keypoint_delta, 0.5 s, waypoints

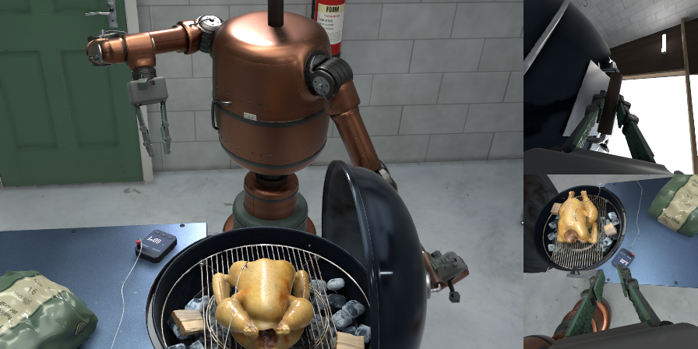R -258 853 1378, 19 87 -46, -93 0 -38, 30. L 452 1054 1143, -50 -59 -63, 73 -68 6, 23. Camera 1126, 1 56 83, 100 -2 0

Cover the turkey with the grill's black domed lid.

R499500500 L512474500482515499515485502
